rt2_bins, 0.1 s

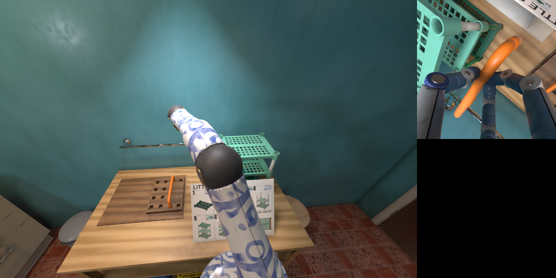R 568 123 372, 13 -40 -91, -1 92 -40, 9, tips 0 -18 146, 7 8 142, -5 8 142. Base. Camera 28 144 826, 83 -7 -56, -8 -100 0

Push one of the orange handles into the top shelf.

0 129 115 142 128 128 128 255 128 128 128 128 128 128 128 128 128 128 128 128
